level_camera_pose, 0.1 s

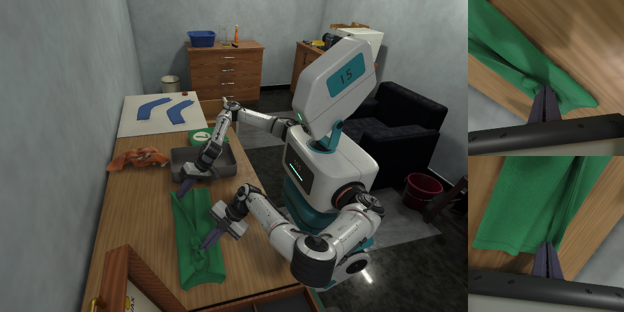R -214 789 814, -55 82 -12, -66 -52 -54, 2. L -81 777 548, -55 82 -15, 75 42 -51, 3. Base. Camera 1592, 1 58 81, 100 -2 0
R447697453445582488434448446002 L480694387445582485575542449003 B500500500

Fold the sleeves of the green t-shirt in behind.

R446696453444582488434448446000 L477689386445582486578545456000
